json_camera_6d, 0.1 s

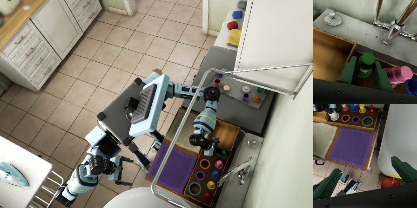R -139 364 1303, 70 35 63, 0 88 -48, 110. L 406 304 1506, 81 45 38, -29 86 -42, 36. Base. Camera 1596, -16 -47 -87
{"right": {"position": [-0.139, 0.364, 1.303], "rotation": [0.716, -0.333, -0.613, -0.003, 0.877, -0.481], "gripper": 0.110}, "left": {"position": [0.406, 0.304, 1.506], "rotation": [0.514, -0.231, -0.826, -0.287, 0.861, -0.420], "gripper": 0.036}, "base": [0.000, 0.000, 0.000]}

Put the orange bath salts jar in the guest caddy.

{"right": {"position": [-0.139, 0.364, 1.302], "rotation": [0.716, -0.334, -0.613, -0.003, 0.877, -0.481], "gripper": 0.110}, "left": {"position": [0.405, 0.303, 1.504], "rotation": [0.516, -0.231, -0.825, -0.288, 0.861, -0.420], "gripper": 0.044}, "base": [0.000, 0.000, 0.000]}
